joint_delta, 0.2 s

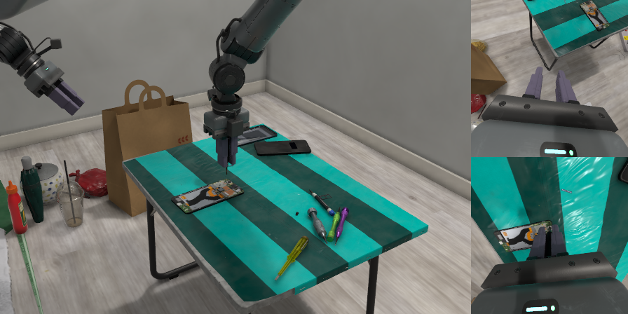R joints 2 81 -53 116 -46 -27 -111, 221 -416 60, 0 0 -100, 64 -77 0, 13. L joints 44 41 -87 113 -34 -16 -134, 319 -19 137, 3 -69 -72, -100 -4 0, 29. Torso joints 159. Base. Camera -843 -553 637, 88 10 -47, 11 -99 0

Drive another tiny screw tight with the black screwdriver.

R506491494493498497383487 B500500500
